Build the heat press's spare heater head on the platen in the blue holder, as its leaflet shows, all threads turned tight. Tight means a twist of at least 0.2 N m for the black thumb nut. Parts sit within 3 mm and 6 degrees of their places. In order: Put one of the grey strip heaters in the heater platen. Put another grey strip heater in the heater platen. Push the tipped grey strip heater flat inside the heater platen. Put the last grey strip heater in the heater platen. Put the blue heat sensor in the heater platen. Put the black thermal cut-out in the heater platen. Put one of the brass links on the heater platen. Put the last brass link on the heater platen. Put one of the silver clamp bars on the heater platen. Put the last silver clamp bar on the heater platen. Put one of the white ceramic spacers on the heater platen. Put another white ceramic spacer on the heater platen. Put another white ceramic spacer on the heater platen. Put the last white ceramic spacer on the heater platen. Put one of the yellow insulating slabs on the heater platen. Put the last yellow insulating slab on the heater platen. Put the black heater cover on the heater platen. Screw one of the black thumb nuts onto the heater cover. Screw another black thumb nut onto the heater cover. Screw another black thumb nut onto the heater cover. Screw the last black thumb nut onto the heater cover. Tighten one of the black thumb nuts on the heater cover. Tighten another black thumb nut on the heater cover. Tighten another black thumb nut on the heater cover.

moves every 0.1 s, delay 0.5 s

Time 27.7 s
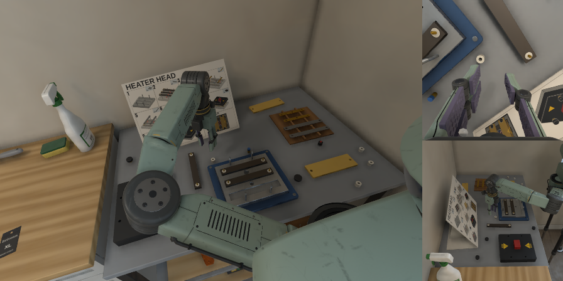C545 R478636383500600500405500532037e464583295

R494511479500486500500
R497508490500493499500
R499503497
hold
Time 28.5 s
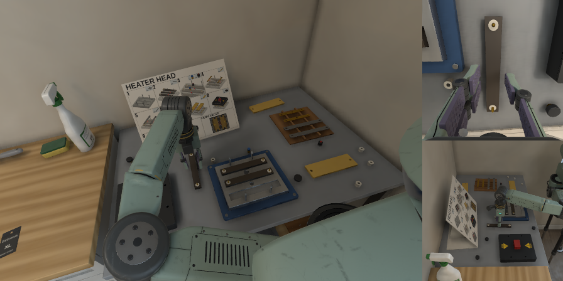C545 R467643367500600500403500477037e461587277

R500510500500500501500
R500506500
hold
hold
R500500500500500500479
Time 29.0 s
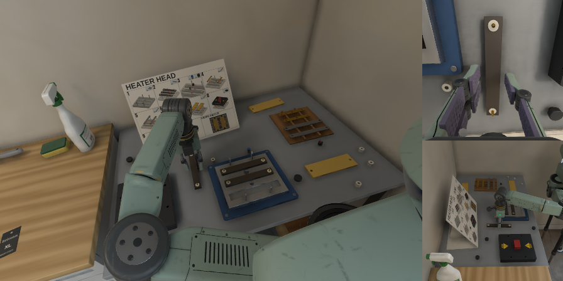C545 R467646367500600500403500478037e461588277

hold
hold
hold
hold
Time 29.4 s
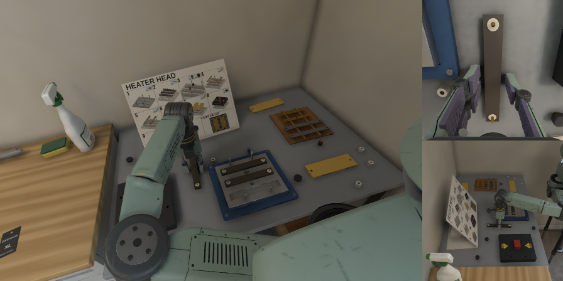C545 R467649367499600500403499478037e461589277

hold
hold
hold
hold
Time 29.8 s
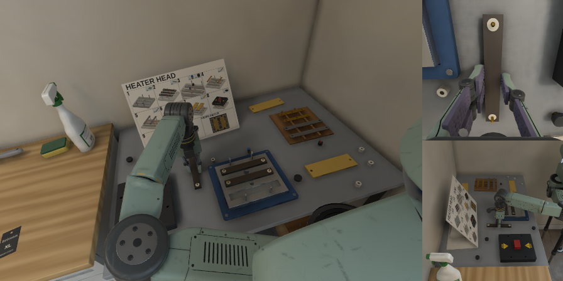C545 R467649367499600500403499478024e461589277

hold
R502485499500502500500
R506469497500505500500
R516461492500513500500
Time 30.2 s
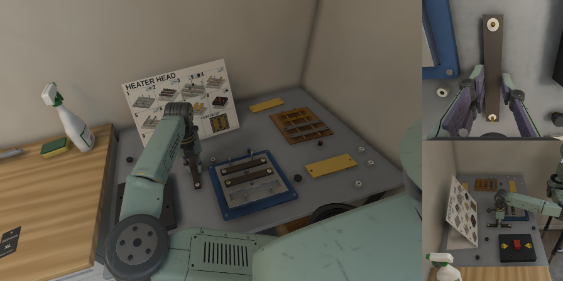C545 R467649367500600500403500478024e461589277

R527464486500522500500
R533474483500528500500
R535485482499530500500
R536492482499530499500
R537494482499531499500
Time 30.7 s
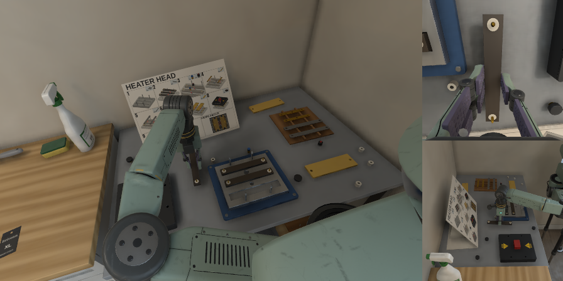C545 R470638365500600500401500487023e462585276

R537494481499530499500
R538494481500531500500
R537494481500531500500
R537495481499531499500
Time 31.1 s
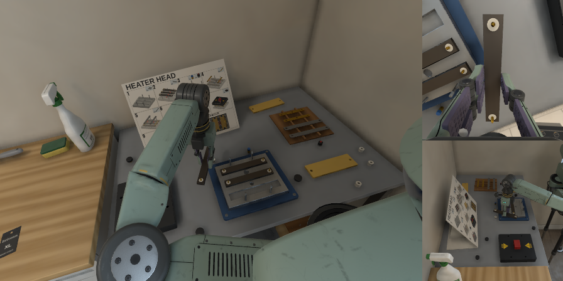C545 R483631358499600500403499524023e463583272

R537497481499531499500
R536502482499530499500
R533512484500526499500e499501503
R527523487500522499500e500500499
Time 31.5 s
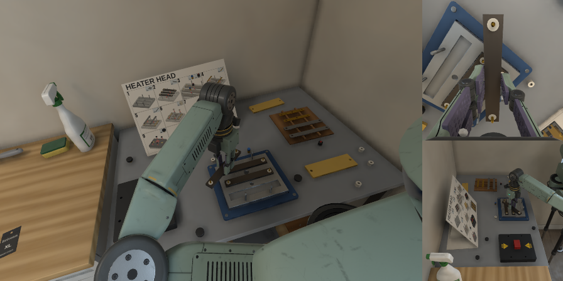C545 R500628349499600501427498568023e462587270

R517530491500515500500e498506500
R508530496499507499500e496512502
R503519499
hold
